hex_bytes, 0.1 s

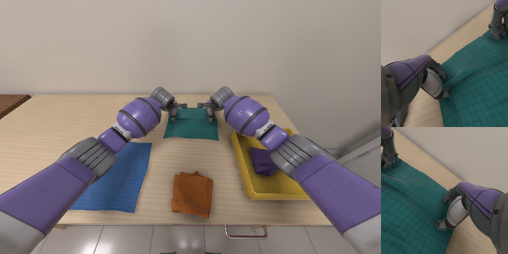R 102 477 504, 0 100 0, 0 0 100, 57, tips 15 11 124, 21 83 125, 4 83 125, -12 80 121. L -88 477 504, 0 100 1, -1 1 -100, 31, tips 15 -24 124, 21 -70 125, 4 -70 125, -12 -65 122. Base. Head 0 48. Camera 1292, 0 74 67, 100 0 0

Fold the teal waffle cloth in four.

80080080080080080060D8008008008007F07FF8007ED7FD800800800800800800800800800A9B80080080080080080080080E801800800800800800800800800
